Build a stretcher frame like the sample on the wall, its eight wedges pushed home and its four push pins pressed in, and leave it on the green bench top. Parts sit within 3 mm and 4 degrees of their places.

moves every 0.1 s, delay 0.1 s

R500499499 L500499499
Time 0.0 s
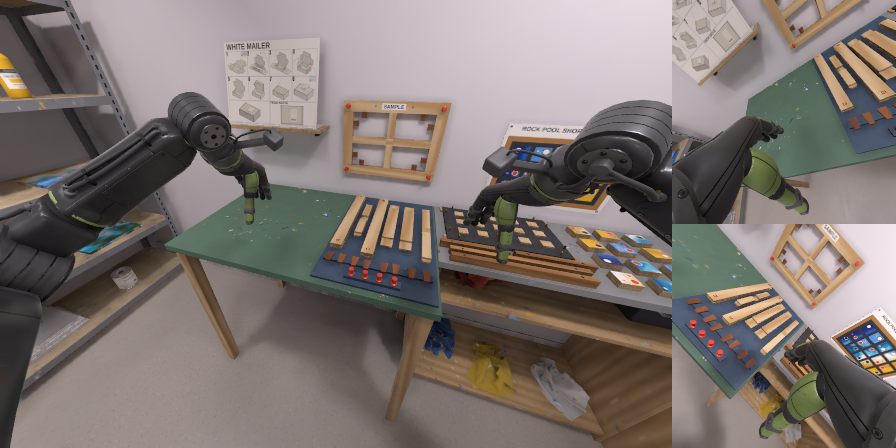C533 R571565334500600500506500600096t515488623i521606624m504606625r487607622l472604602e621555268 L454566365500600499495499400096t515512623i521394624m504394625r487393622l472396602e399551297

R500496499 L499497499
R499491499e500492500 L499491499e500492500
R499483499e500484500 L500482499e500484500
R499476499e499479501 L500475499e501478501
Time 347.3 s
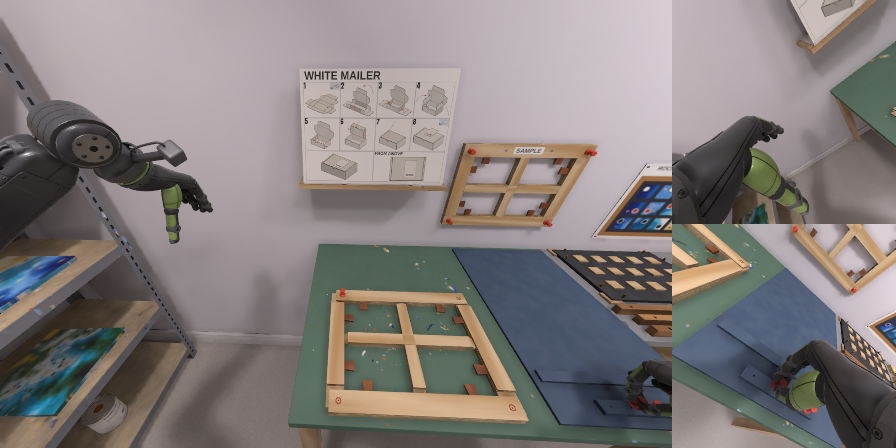C533 R652636294500600500505500600001t516537624i523554625m507553626r490542557l478541552e629564203 L422567350500600500495500400096t515512623i521394624m504394625r487393622l472396602e377557275

R484486505501503500500
R481490506501504500500
R479494507500504500500
R477498507500504499500
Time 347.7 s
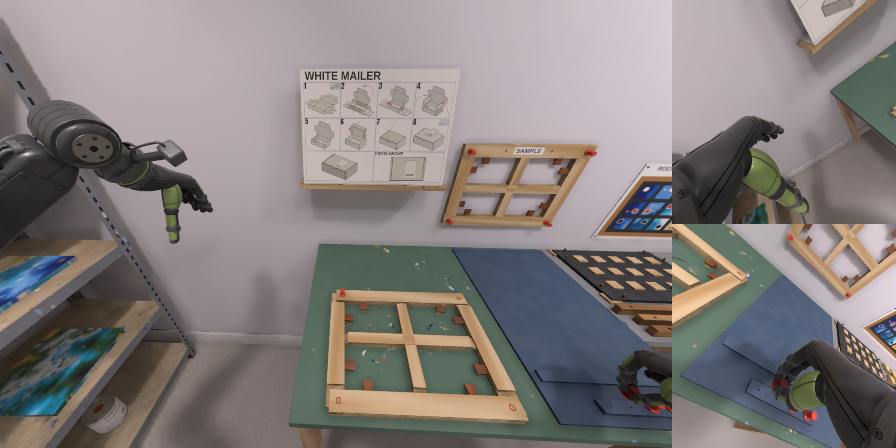C533 R645631296500600501510499599001t516537624i523554625m506553626r490543556l478542551e628562201 L422567350500600500495500400096t515512623i521394624m504394625r487393622l472396602e377557276

R475499508501504499500e501500502
R475499507501505500500e502502502
R475499507500505500500e501502504 Le499497498
R475498507500504500500
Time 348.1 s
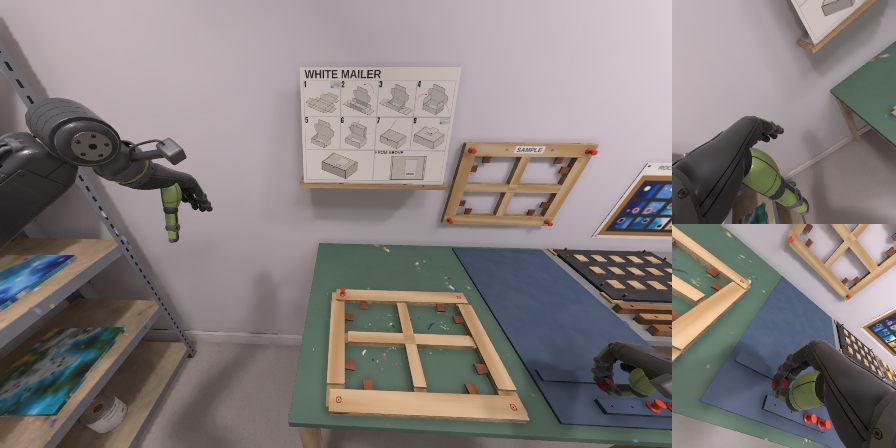C533 R635630299501600502517498599001t516537624i523554625m505553626r490543556l478542551e629561202 L422567350500600500495500400096t515512623i521394624m504394625r487393622l472396602e377556276

R475499507500504500500
R474500508501505500500
R471499509501506499500t499510497m500495498r500501500
R468498510500506499500
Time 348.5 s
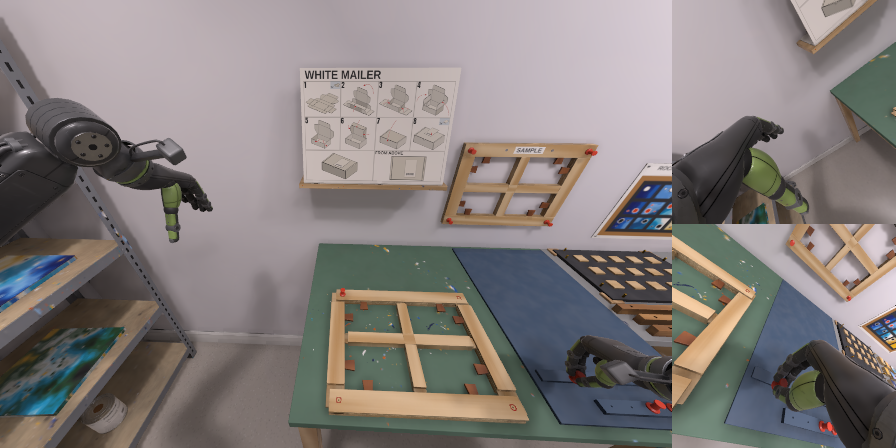C533 R624631303502600502524497597001t516537624i523554625m505553626r490543556l478542551e630562205 L422567350500600500495500400096t515512623i521394624m504394625r487393622l472396602e377556275

R464499511500507500500t499511496m500494497
R462499511501507500500t499512496i499495499
R459499511501507499500t499511497
R456500511500507499500t499512496i499494498m500493496
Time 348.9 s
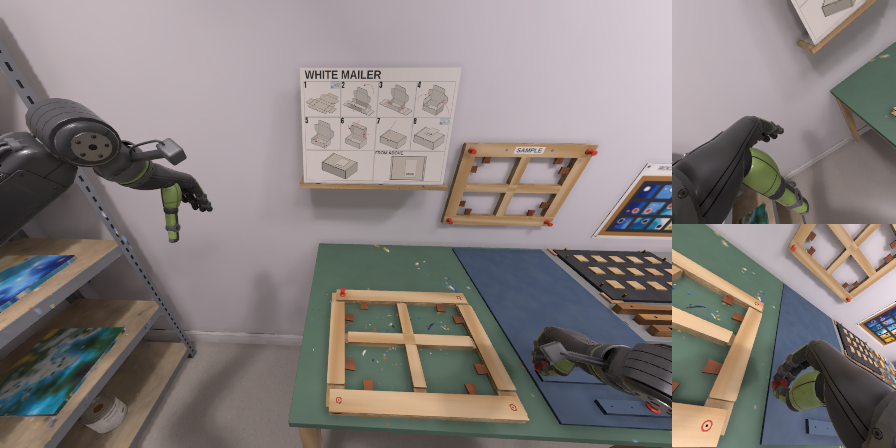C533 R608630308503600503533496594001t515537624i523554625m506553626r490543556l478542551e632562216 L422567350500600500495500400096t515512623i521394624m504394625r487393622l472396602e377556275

R452500511500507499500t499513495m500492496
R450499510501506499500t499514495e497500559
R449499507501504499500e492499560
R449498504501503499500e485500562
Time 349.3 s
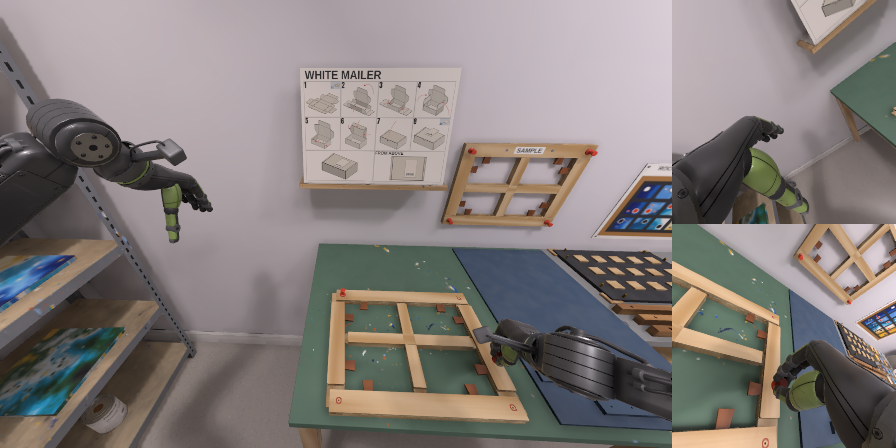C533 R587631313505600503541495591001t515537624i524553625m506553626r490543556l478542551e632563238 L422567350500600500495500400096t515512623i521394624m504394625r487393622l472396602e377556275

R449499501e480503560
R449499498500499500500e474504557
R448499496500497499500
R449499493501496499500
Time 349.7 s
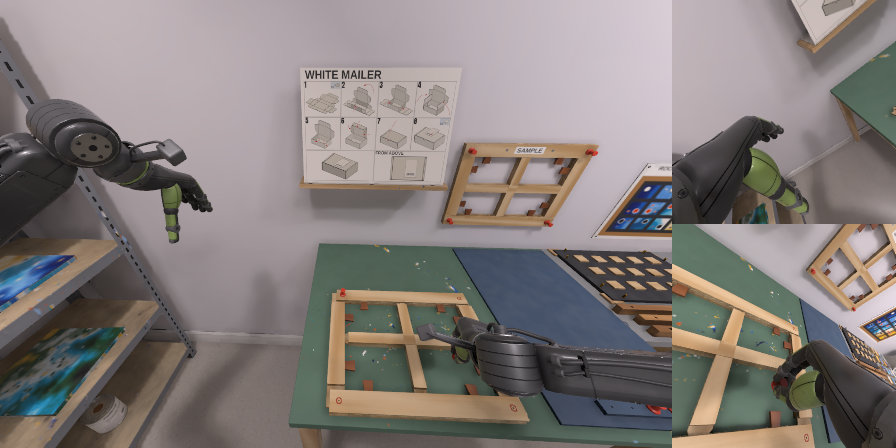C533 R565631314506600504542494591001t515537624i524553625m506553626r490543556l478542551e624564264 L422567350500600500495500400096t515512623i521394624m504394625r487393622l472396602e377556275

R450499491501495499500
R450500488500493499500t500512496i499496499m499493497e458509544
R450499486500491500500t499511497i499497499e455507539
R451499484501490500500t499510497m500494497e454509534
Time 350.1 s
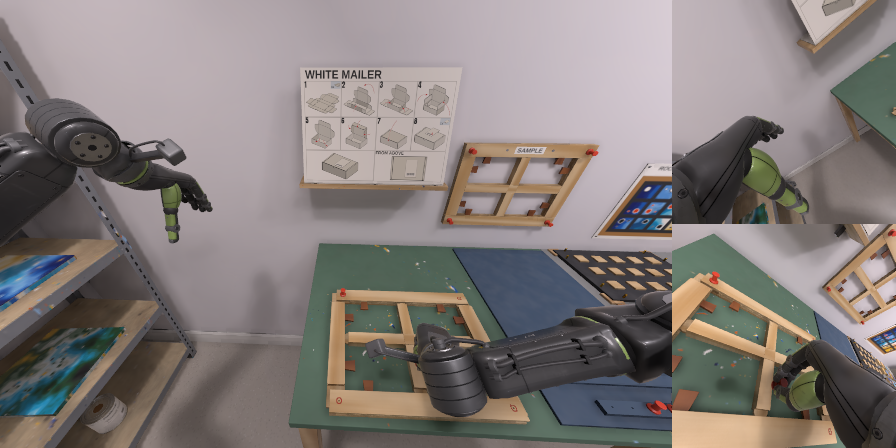C533 R543631310508600505534492594001t515537624i524554625m506553626r490543556l478542551e608568285 L422567350500600500495500400096t515512623i521394624m504394625r487393622l472396602e377556275

R451499483501490500500e448504532
R452499483501489499500e442491531
R453499483501489499500e437477528
R454500483500490499500e438483520
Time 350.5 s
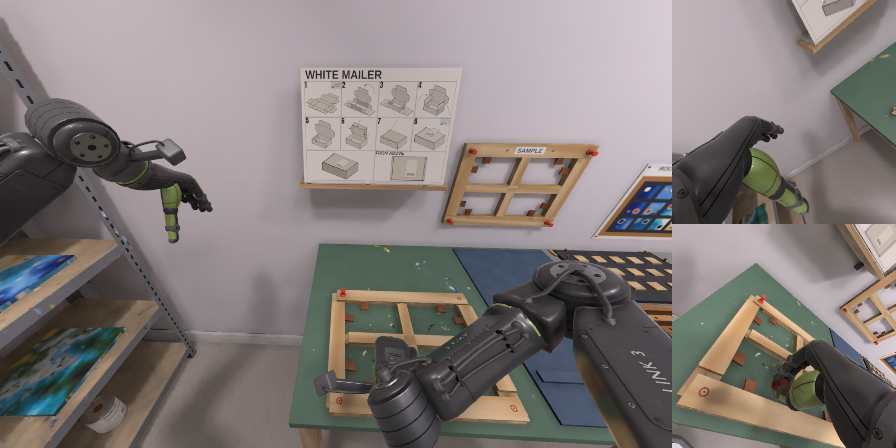C533 R522631303508599508518490598001t515537625i523554625m507554626r490543556l478542551e585569300 L422567350500600500495500400096t515512623i521394624m504394625r487393622l472396602e377556275

R458501484500491500500e448496511
R464504486501492500500e458505506
R479511491501495500500
R493515496
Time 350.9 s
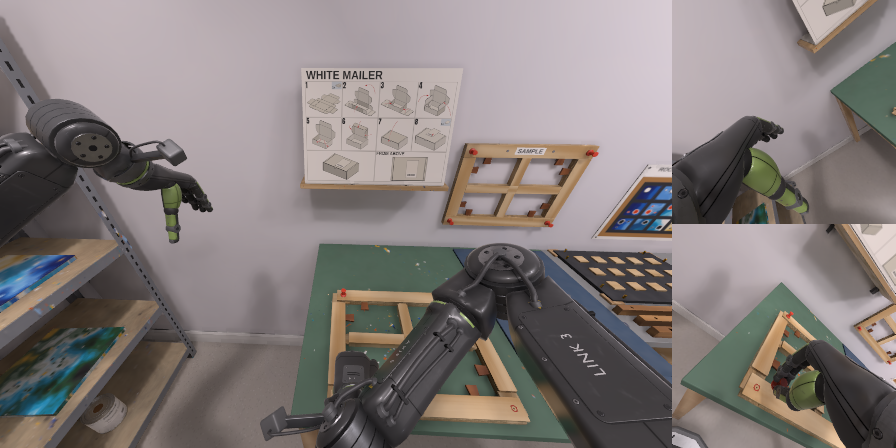C533 R504633297508599510506489599001t515537625i523554625m507554626r490543556l478542551e562566306 L423567350500600500495500400096t515512623i521394624m504394625r487393622l472396602e378556275

R500510499
hold
hold
hold
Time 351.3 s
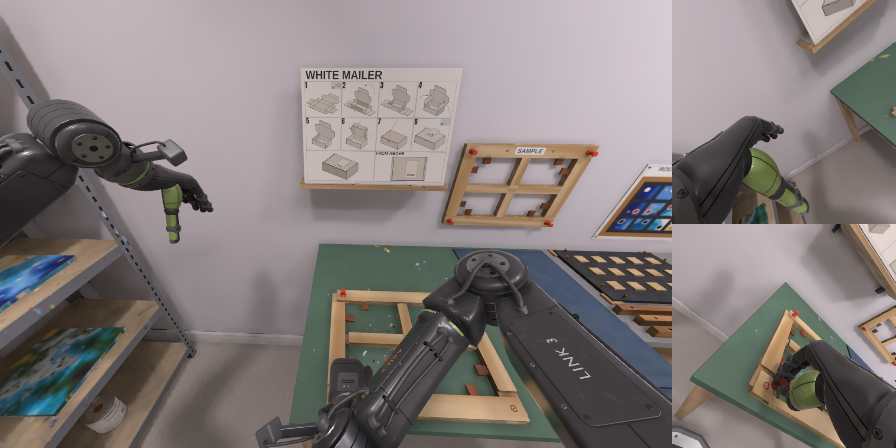C533 R503636297508599511505489599001t515537625i523554625m507554626r490543556l478542551e559569306 L423567350500600500495500400096t515512623i521394624m504394625r487393622l472396602e377556275

hold
hold
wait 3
R503499499
hold
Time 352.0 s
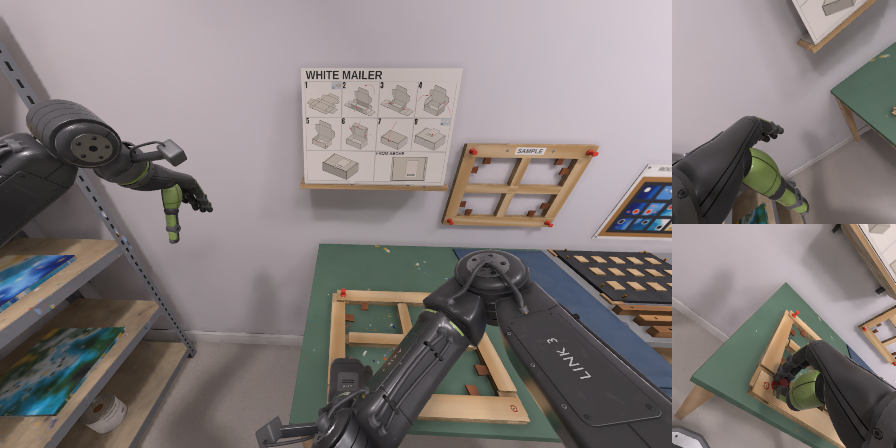C533 R503636297508599511505489599001t515537625i523554625m507554626r490543556l478542551e559569306 L423567350500600500495500400096t515512623i521394624m504394625r487393622l472396602e377556275

hold
hold
R499500498501499501500t500510496m499493496
R497501498502499502500
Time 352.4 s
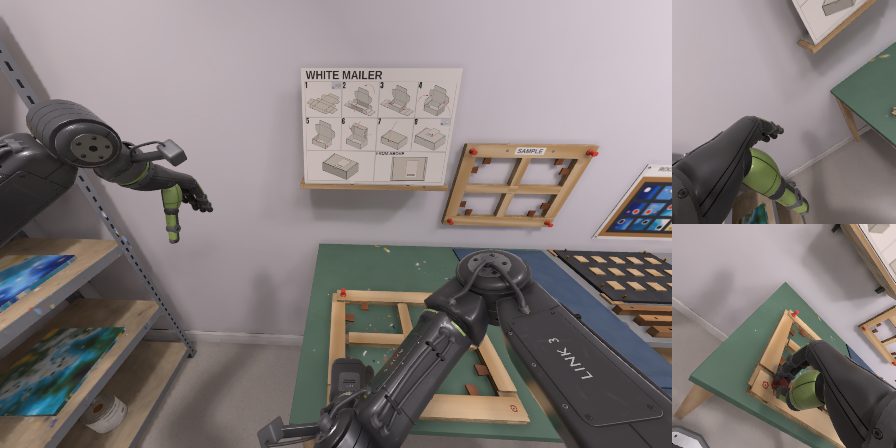C533 R504636297508599511505489599001t515537624i523554625m507554626r490543556l478542551e560569306 L423567350500600500495500400096t515512623i521394624m504394625r487393622l472396602e377556275

R497501498503499502500
R497501499503500501500
R498502499502500501500
R499504499502500501500
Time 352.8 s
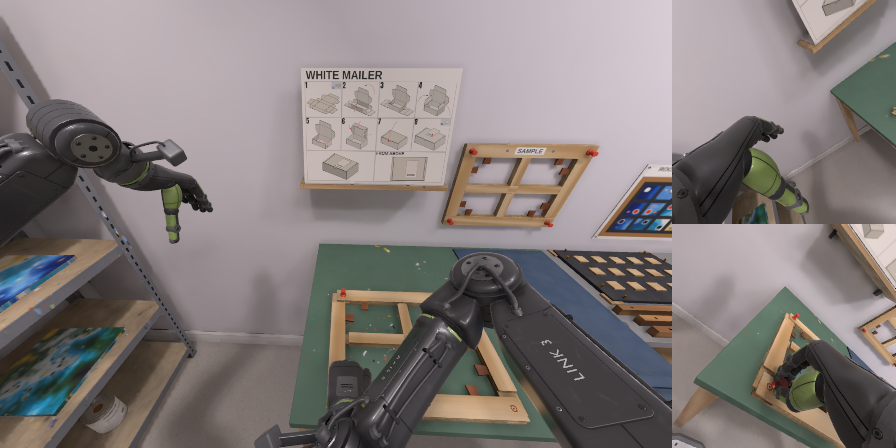C533 R502637297506599515504485599001t515537624i523554625m506553626r490543556l478542551e558570306 L423567350500600500495500400096t515512623i521394624m504394625r487393622l472396602e378556275

R500505499
R500504499
R501505499
R501508498
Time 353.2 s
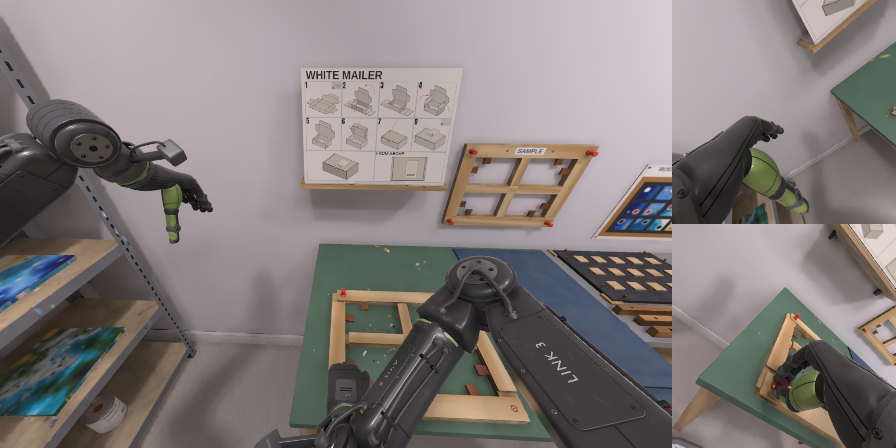C533 R502639297505599516505484599001t515537624i523554625m506553626r490543556l478542551e557572306 L423567350500600500495500400096t515512623i521394624m504394625r487393622l472396602e378556275

R501510498t501512496i499496498m500493497
R501512497t501514496i499495498e496506499
R501515497i499494498m499492497e495506499
R501516496
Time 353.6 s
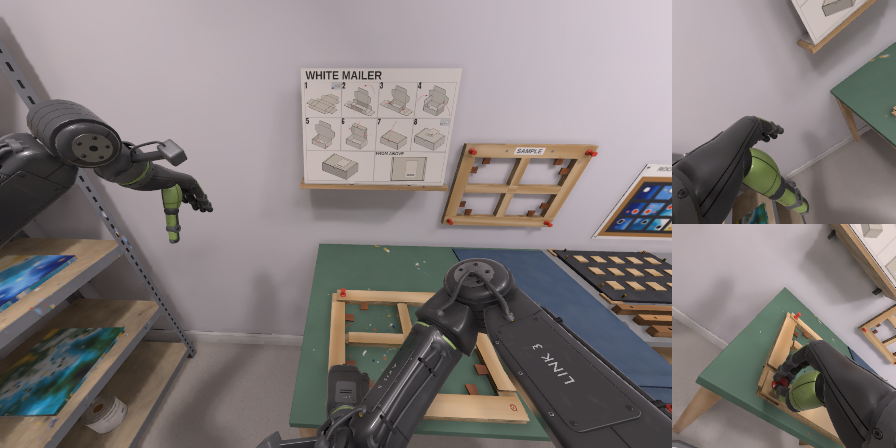C533 R502641298505598518505482598001t516538624i524554625m506553624r490543556l478542551e556573306 L423567350500600500495500400096t515512623i521394624m504394625r487393622l472396602e377556275

Rt501514495
R502515497
R502511498
R503507498
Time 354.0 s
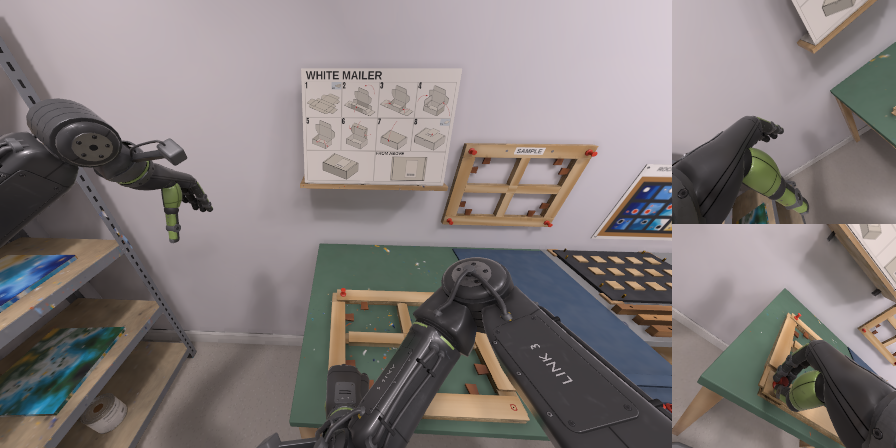C533 R501641298505598518505482598000t515539624i524554625m505554624r490543556l478542551e555573306 L423567350500600500495500400096t515512623i521394624m504394625r487393622l472396602e378556276

R503502498
R503499499
R502499499
hold
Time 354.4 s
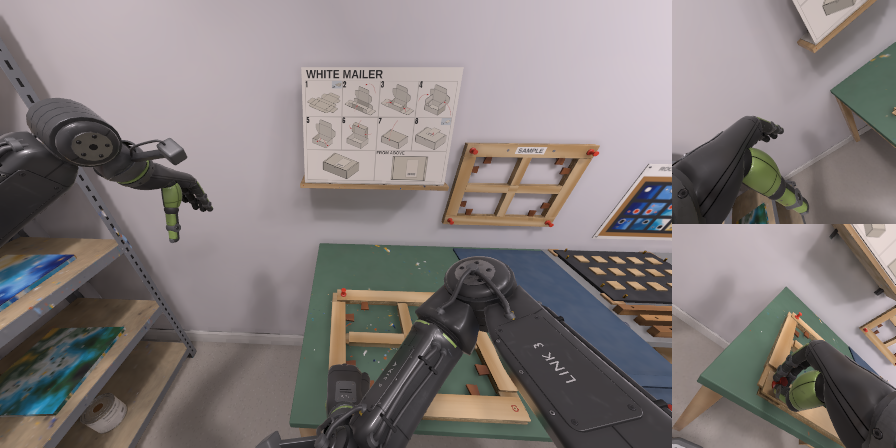C533 R502640297505599516504484599000t516539624i524554626m505553625r490543556l478542551e556572306 L423567350500600500495500400096t515512623i521394624m504394625r487393622l472396602e378556275

R501499498t500512496i498494497
Rt501513495i498493497
R501499499t500509497i498495498m501494497
Rt500507498i499496499m500495498
Rt500502499i500499499m500498499
Rt500499500i500501500m499501500
Rt500497500i500503500m500503500
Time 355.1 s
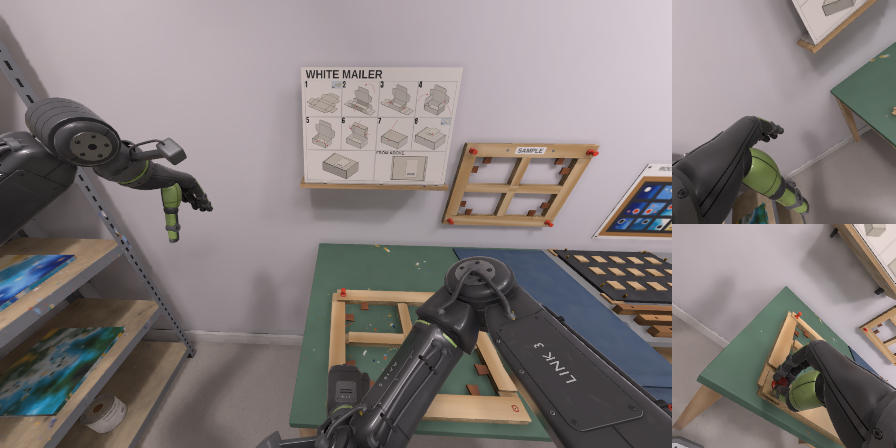C533 R502640297505599516504484599001t516538624i524555625m505553625r490543556l478542551e556572306 L423567350500600500495500400096t515512623i521394624m504394625r487393622l472396602e378556275

Rt500495500i500505500m500505500
Rt499488500i500513499m500515499r500498503l500499504
Rt499491500m500515499r500499503l500499503
Ri499507500m501509500r500498506l501498506
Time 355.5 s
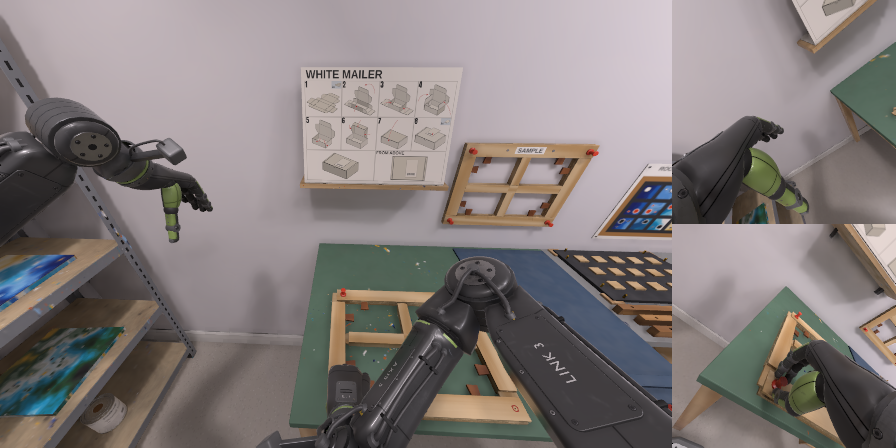C533 R502640297505599516504484599019t515530624i524564625m505563625r490542558l478541553e556572306 L423567350500600500495500400096t515512623i521394624m504394625r487393622l472396602e378556275

Rm501502501r500499503l500500503
Rm501499501r500500502l500500503
Ri500499500r500500502l500500502
R501498499m500499500
Rr500500502
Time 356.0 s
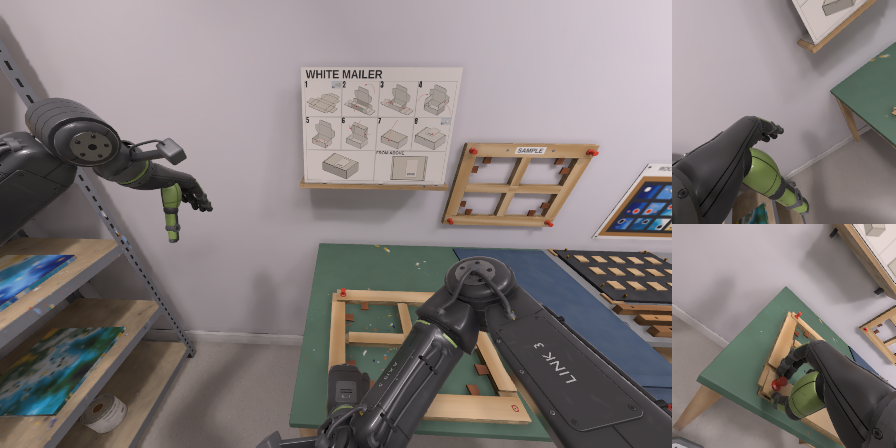C533 R502640297505599516504484599027t515526624i523568625m506568626r490541562l478540557e556572306 L423567350500600500495500400096t515512623i521394624m504394625r487393622l472396602e378556275

Rr500500502l501500501
R501497499r500500502l501500501
R501492499
R501487499r500499501
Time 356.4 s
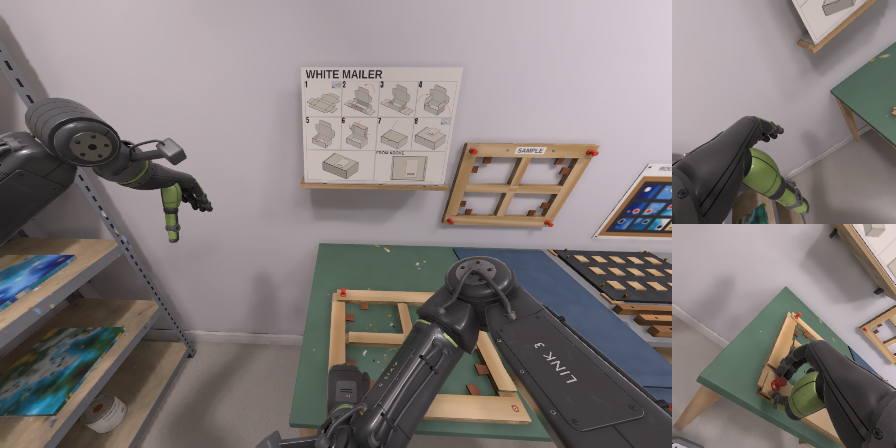C533 R502640297505599516504484599026t515526624i524567625m506567625r490541565l478540559e557572306 L423567350500600500495500400096t515512623i521394624m504394625r487393622l472396602e378556275

R501486500r500499501
R501487499
R501492499e498493500
hold
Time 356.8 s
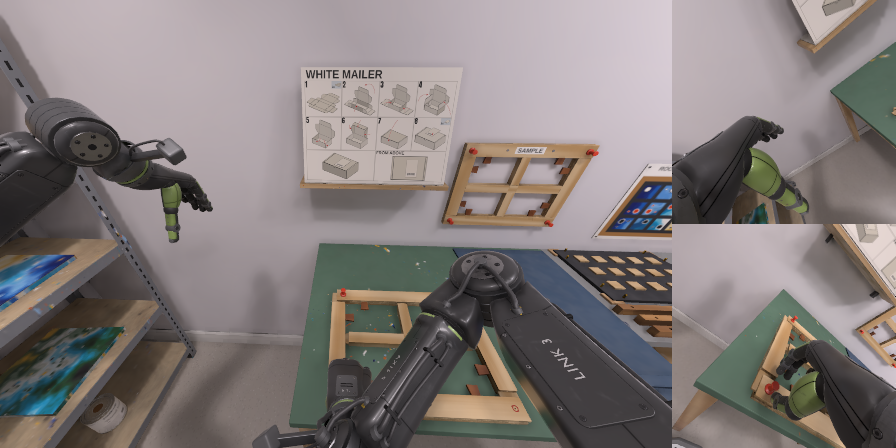C533 R502634297505599516504484599026t515526624i524567625m506567625r490540566l479540559e557569306 L423567350500600500495500400096t515512623i521394624m504394625r487393622l472396602e378556275

hold
hold
hold
R508495501500501500500t500502500i500499500m500498499
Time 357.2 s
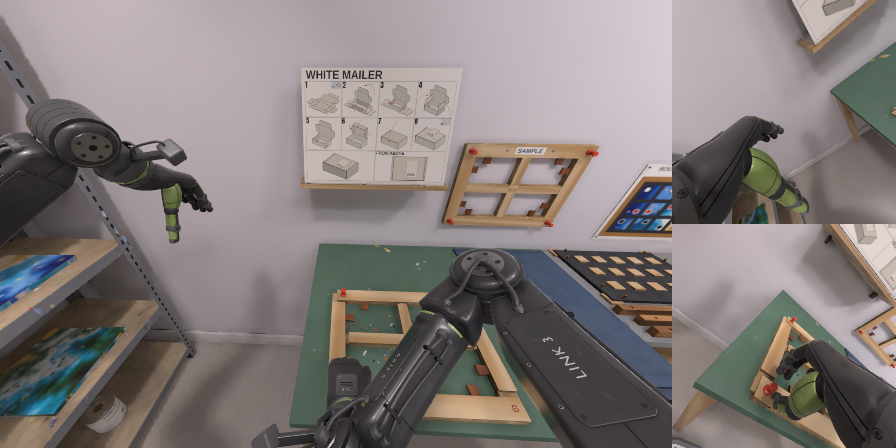C533 R502634297505599516505484599026t515526624i524567625m506567625r490540566l479540559e557568306 L423567350500600500495500400096t515512623i521394624m504394625r487393622l472396602e378556275

R517491504499503500500t501507499i500497500m500496499r500500498l500500499
R530493508499506500500t500502500i500499500m500498500r500501500l500499500
R542497512499508501500t501506499i500497499m500497499r500500498l500500499e542490493
R548499514499509501500t500497501i500501500m500502501r500500501l500500501e550486490
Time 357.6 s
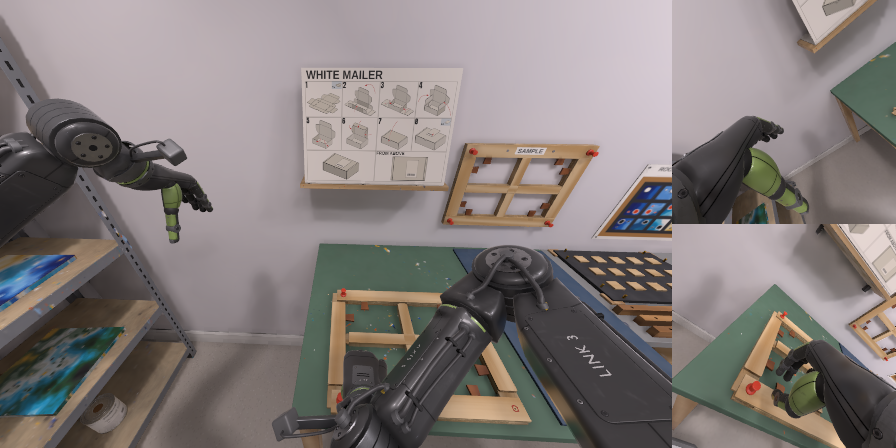C533 R511632300506599514511485598020t515530624i524566625m506565625r490540565l478539559e565566306 L423567350500600500495500400096t515512623i521394624m504394625r487393622l472396602e378556275

R549499514499510500500
R549499514499510500500
R549499514499510501500m500501500e553489475
R550500513499510501500e550487471
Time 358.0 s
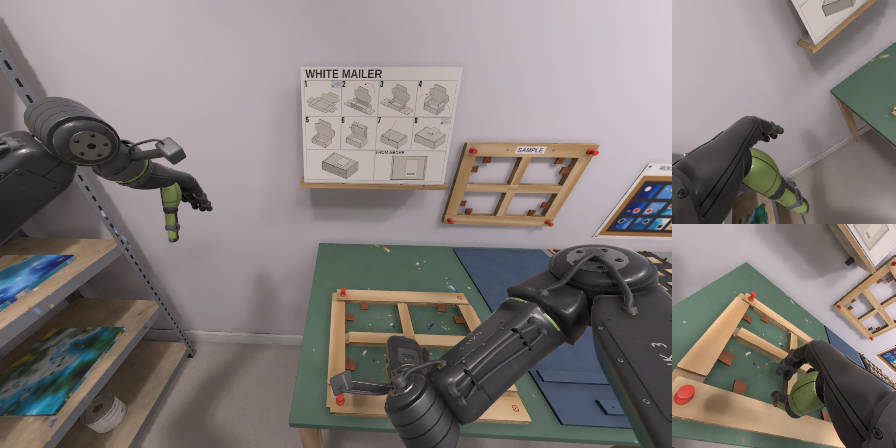C533 R532631306506599512525487596023t515528624i524566625m506566626r490540566l478539559e587561299 L422567350500600500495500400096t515512623i521394624m504394625r487393622l472396602e377556275

R550499513499509500500e547488467
R550499511498508500500e546489462
R550499509499507501500e547498454
R550499507499505501500e545506447
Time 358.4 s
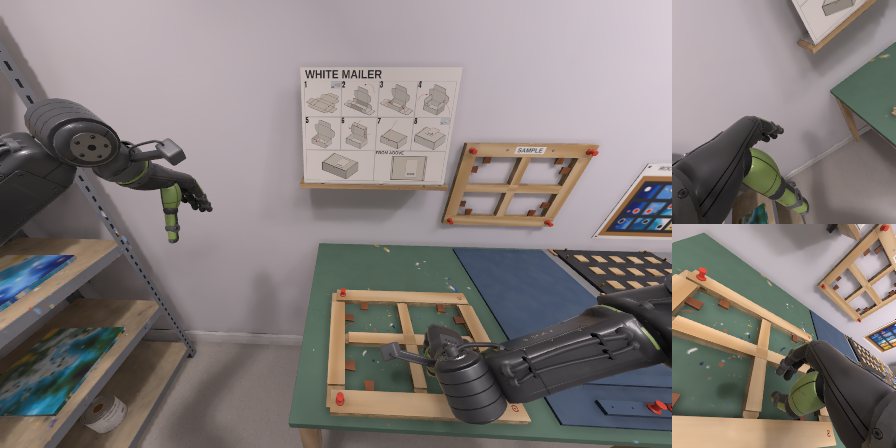C533 R554631311506599508538490592024t515528625i524566625m506567625r490540566l478539559e609556284 L422567350500600500495500400096t515512623i521394624m504394625r487393622l472396602e377556274

R551500505499504500500e541513442
R552499503500503500500e534510439
R553499500499502501500
R551499498499500501500
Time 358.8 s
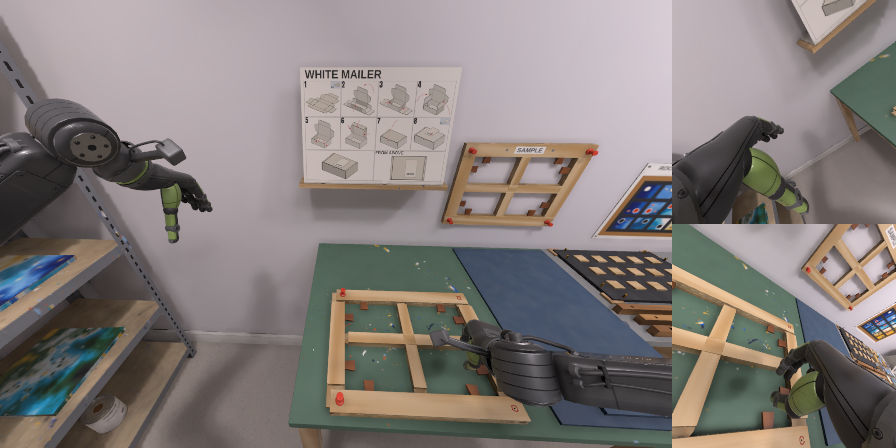C533 R576631313506600506543492590024t515528625i524566625m506567625r490540566l478539559e626559259 L422567350500600500495500400096t515512623i521394624m504394625r487393622l472396602e377556275

R551499496
R551499494500497500500
R550499492499496501500
R548499490499495501500
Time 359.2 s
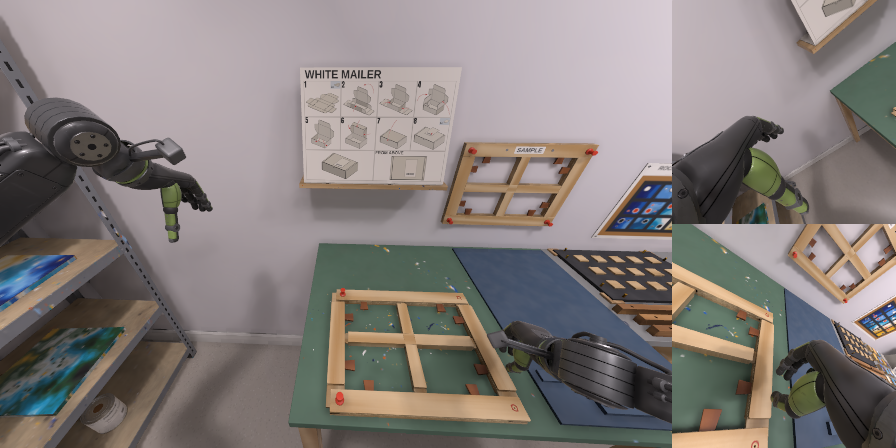C533 R598632312504600505540494591024t515528625i524566625m506567625r490540566l478539559e633562232 L422567350500600500495500400096t515512623i521394624m504394625r487393622l472396602e377556275

R545499489499494500500
R542499488499494500500
R539498488499494500500
R536499489500493500500
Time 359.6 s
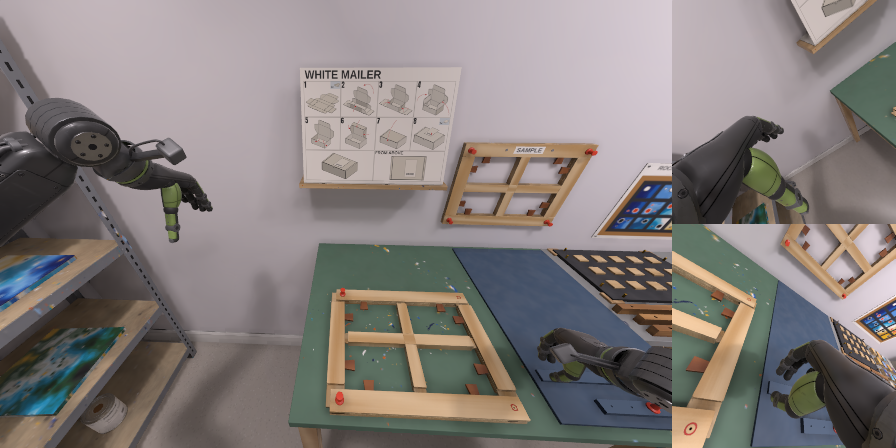C533 R617631307503600504533496594024t515528625i524566625m506567625r490540566l478539559e631565213 L422567350500600500495500400096t515512623i521394624m504394625r487393622l472396602e377556275

R533499490500494500500
R530499490499495500500
R527499491499495500500
R526499492499495500500
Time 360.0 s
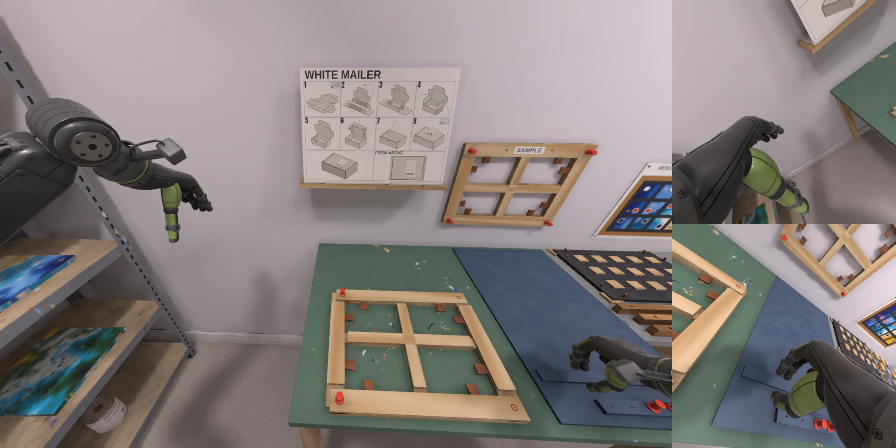C533 R631631303502600503524497597024t515528625i524566625m506567625r490540566l478539559e629564205 L422567350500600500495500400096t515512623i521394624m504394625r487393622l472396602e377556275

R525499493500495500500
R524499492500495500500
R524499492499496500500
R523499492499496500500
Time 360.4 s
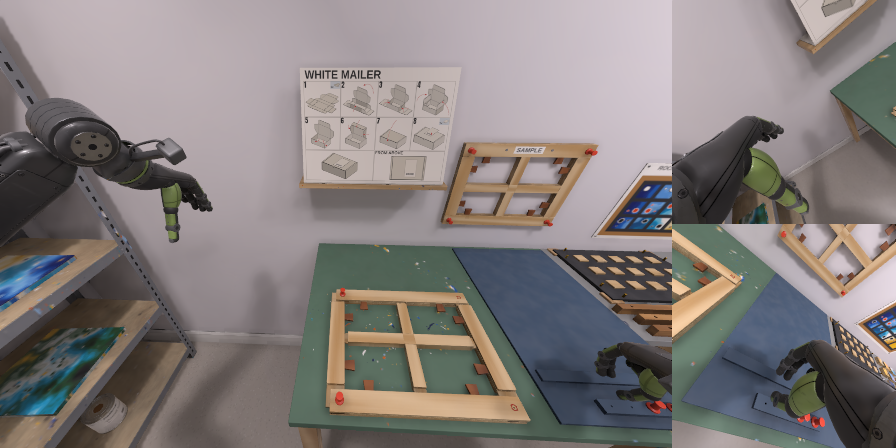C533 R643631299501600503518497598024t515528625i524566625m506567625r490540566l478539559e629563202 L422567350500600500495500400096t515512623i521394624m504394625r487393622l472396602e377556275

R523499493499495500500e500504501
R525499492500495500500e500506501
R527499492499495500500e501505504
R526500492499496500500e501503504
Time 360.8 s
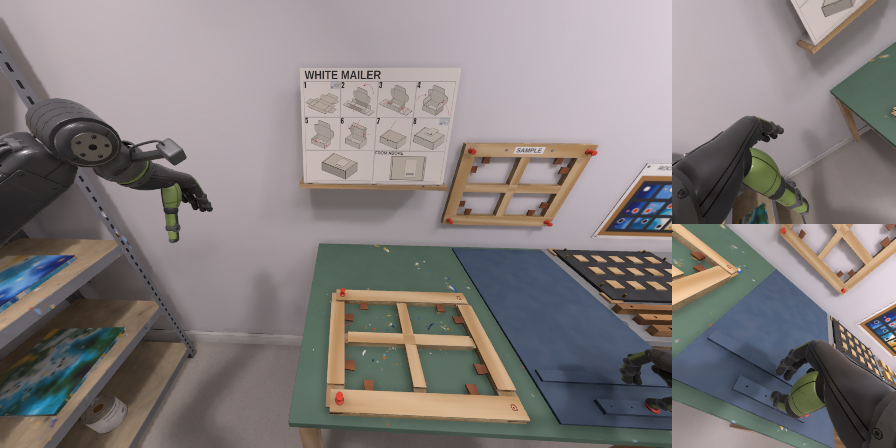C533 R654632296501600502511498599024t515528625i524566625m506567625r490540566l478539559e629565202 L422567350500600500495500400096t515512623i521394624m504394625r487393622l472396602e377556275

R523502493500496500500e502505507
R516506494500497500500
R510508496500498500500
R504506498
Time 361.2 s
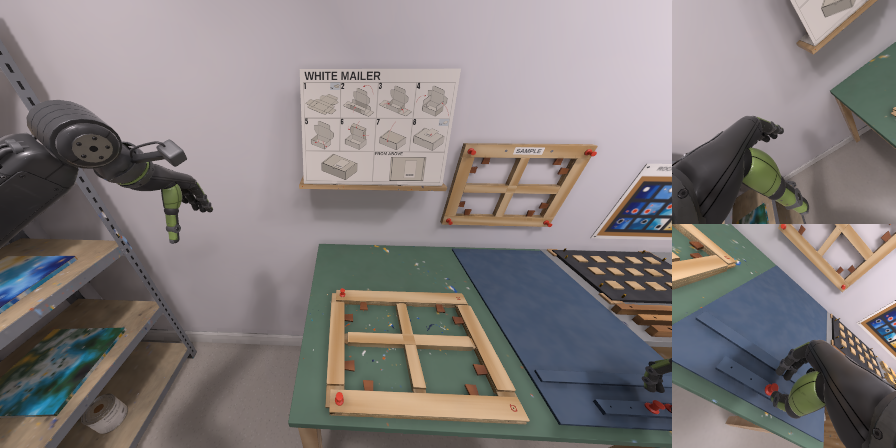C533 R662635293500600501506499600024t515528625i524566625m506567625r490540566l478539559e629567205 L422567350500600500495500400096t515512623i521394624m504394625r487393622l472396602e377556275

hold
hold
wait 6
R498499500
R497499500
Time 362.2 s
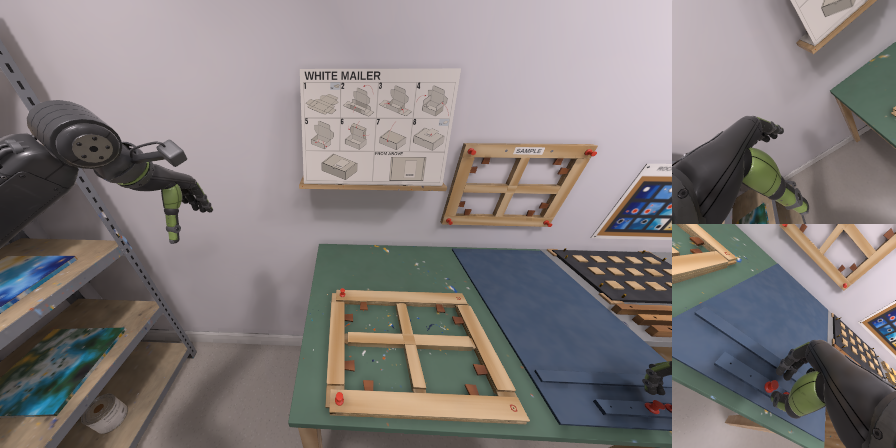C533 R663636293500600501506499600024t515528625i524566625m506567625r490540566l478539559e629567205 L422567350500600500495500400096t515512623i521394624m504394625r487393622l472396602e377556275

hold
R499498499
hold
R499500499
R498504499
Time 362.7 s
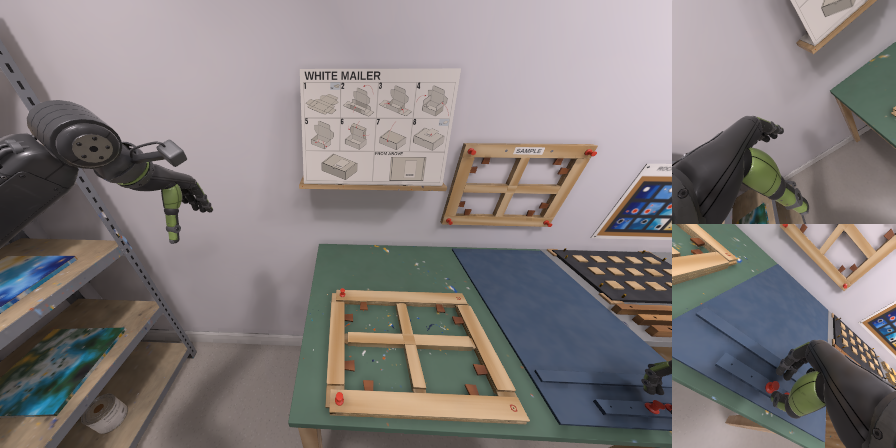C533 R663635293500600501506499600024t515528625i524566625m506567625r490540566l478539559e629567205 L422567350500600500495500400096t515512623i521394624m504394625r487393622l472396602e377556275

R497509499499500499500
R498511499
R499510500
R499505500
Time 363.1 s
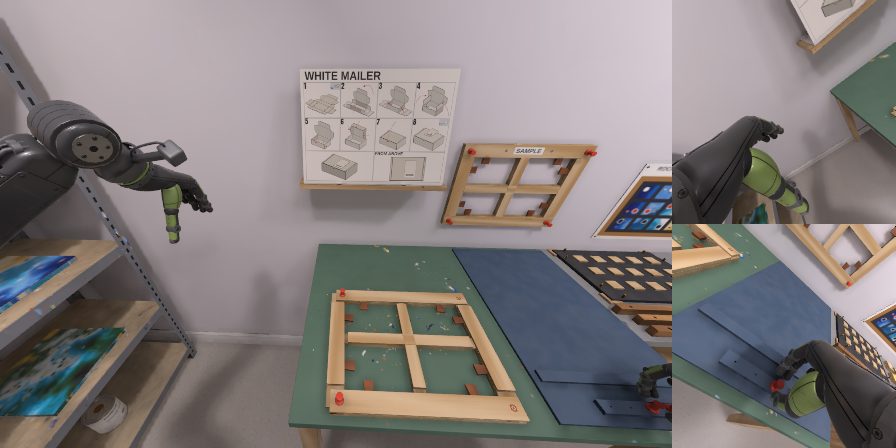C533 R662639293501600500505500600024t515528625i524566625m506567625r490540566l478539559e630567206 L422567350500600500495500400096t515512623i521394624m504394625r487393622l472396602e377556275

hold
hold
hold
Rt500506500i500496500m500495500
hold
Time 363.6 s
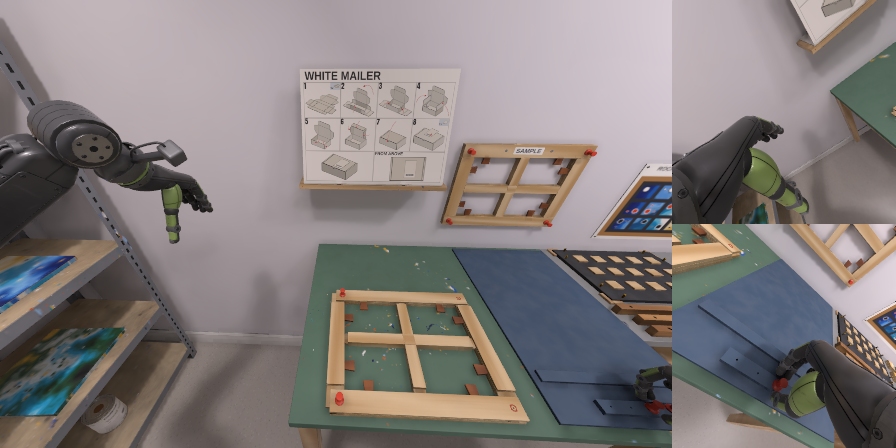C533 R662641293501600500506500600024t515528625i524566625m506566625r490540566l478539559e630567207 L422567350500600500495500400096t515512623i521394624m504394625r487393622l472396602e377556275

Ri500496500m500495500
Rt500505500i500496500m500495500
Rt500505500i500496500m500495500
Rt500505500i500495500m500495500
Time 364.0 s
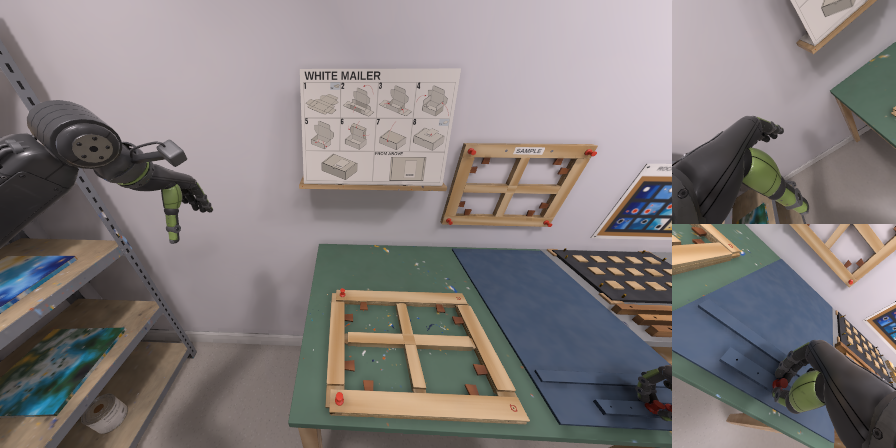C533 R662641293501600500506500600010t515535625i524561625m506560626r490540566l478539559e630567206 L422567350500600500495500400096t515512623i521394624m504394625r487393622l472396602e377556275

Rt500505500i500495500m500494500
Rt499500500i500495500m500499500
Ri500495500m500500499
Ri500495500
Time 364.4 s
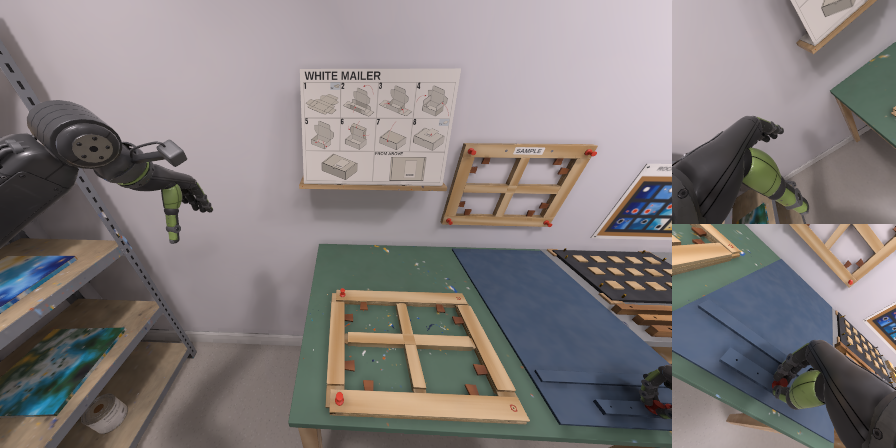C533 R662641293501600500506500600005t515536625i524555626m506557626r490540566l478539559e630567206 L422567350500600500495500400096t515512623i521394624m504394625r487393622l472396602e377556275

Rt500507498i500499499m500496498
Rt502513496i499499498m500493498r500500498l501500498
Rt502514496i499498498r500500497
Rm499493497l501501497
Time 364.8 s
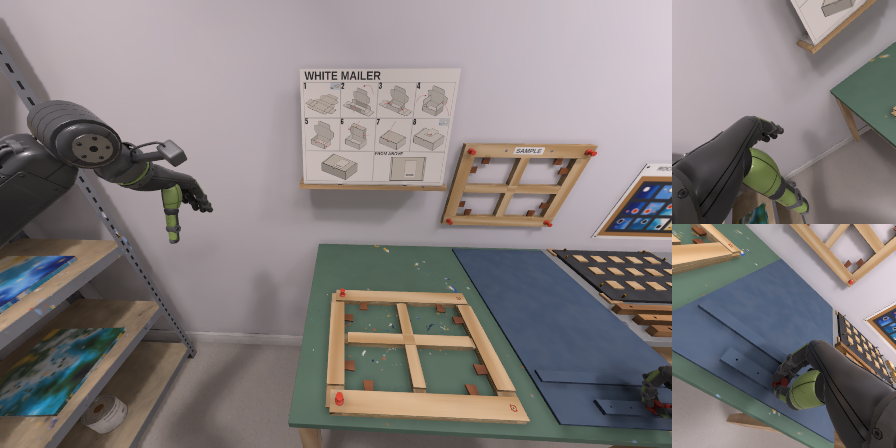C533 R662641293501600500506500600002t515539624i524554625m507557626r490540565l479539558e630567206 L422567350500600500495500400096t515512623i521394624m504394625r487393622l472396602e377556275

Rt501510497i499496499r500500497
Rm499492497r500500497l501500498
Rl500500498
Rr500500497l500500498
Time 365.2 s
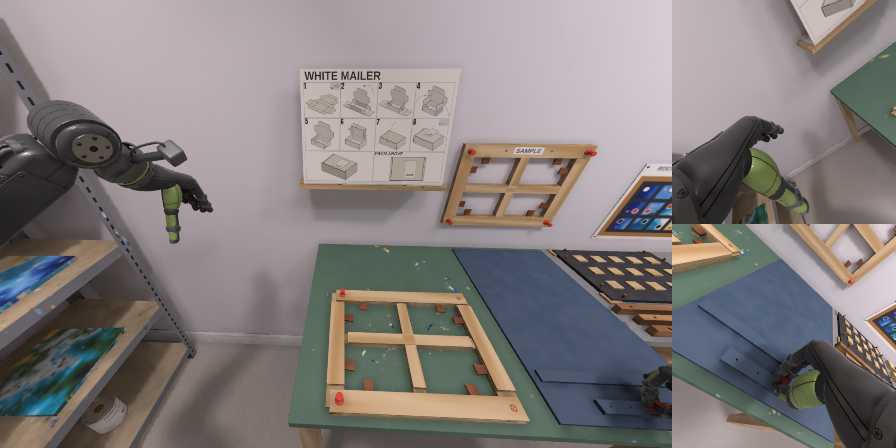C533 R662641293501600500506500600001t516539624i524554625m506557626r490540561l479540555e630567206 L422567350500600500495500400096t515512623i521394624m504394625r487393622l472396602e377556275

hold
Rm500493497r500501497l500501498
hold
hold
R499490500t500510497r500501498l500501498
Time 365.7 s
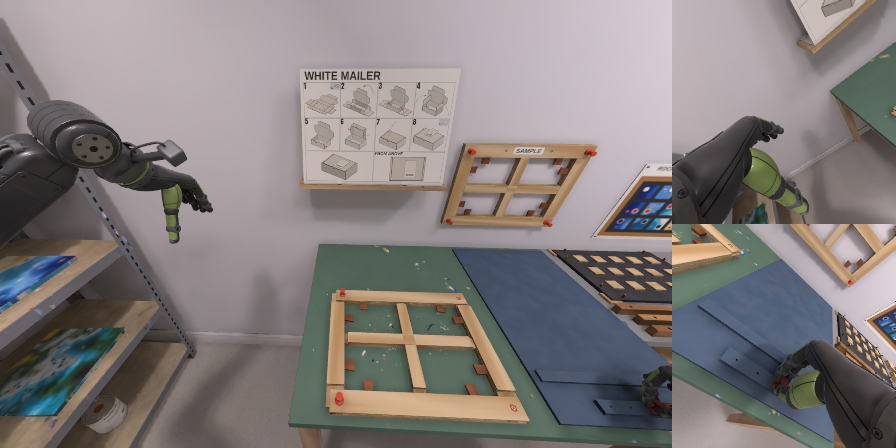C533 R662641293501600500506500600001t516539624i524554625m506557626r490541558l478541553e630567206 L422567350500600500495500400096t515512623i521394624m504394625r487393622l472396602e377556275

R498480501
R493476506
R486478513r499502499
R475487524501500499500
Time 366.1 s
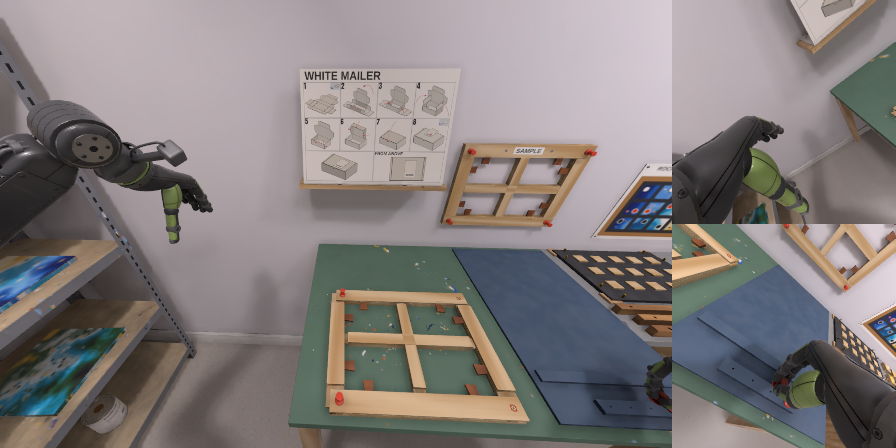C533 R660633295501600500506500600001t516539625i524554625m506557626r490542556l478542551e629566205 L422567350500600500495500400096t515512623i521394624m504394625r487393622l472396602e377556275

R467495534502500499500
R463499538502500499500
R463499538
R463499537502500499500
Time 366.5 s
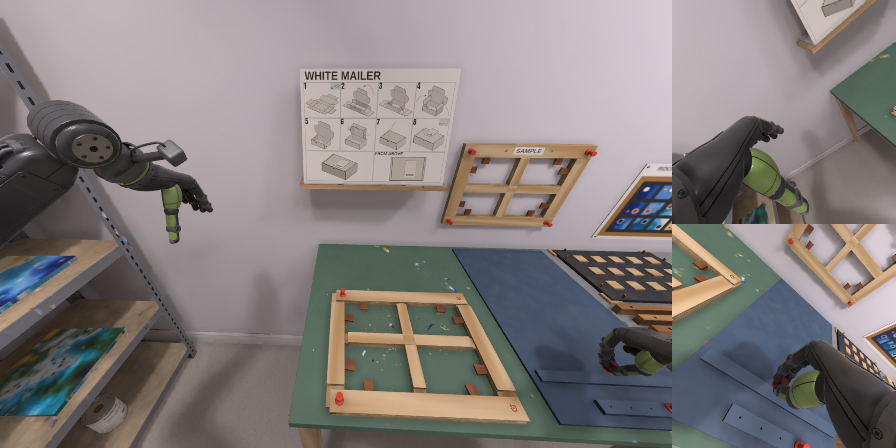C533 R647631309502600502506498600001t516539625i524554625m506557626r490543556l478542551e631564212 L422567350500600500495500400096t515512623i521394624m504394625r487393622l472396602e377556275

R463499537
R463499537502500499500
R462499537502500499500
R463499537502500499500
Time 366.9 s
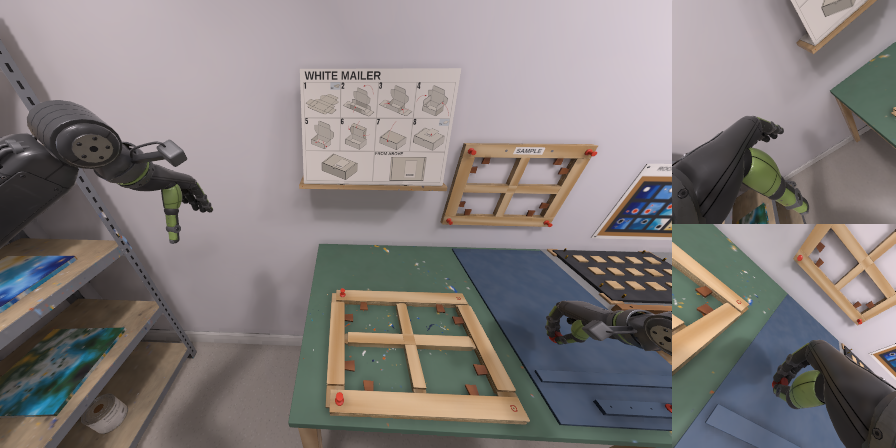C533 R631631326504600505505495600001t516539625i524554625m506557626r490543556l478542551e633562226 L422567350500600500495500400096t515512623i521394624m504394625r487393622l472396602e377556275

R463499537502500499500
R464499537502500499500
R464498537502500499500e491498544
R463498537502500499500e488497544
